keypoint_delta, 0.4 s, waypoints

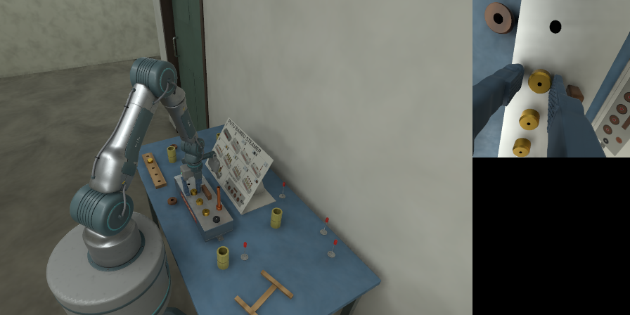R -170 919 987, 0 100 1, 89 0 46, 38. Base. Camera 1009, 1 60 80, 100 -1 0

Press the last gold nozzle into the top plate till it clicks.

R497460507500500500500500500 B500500500
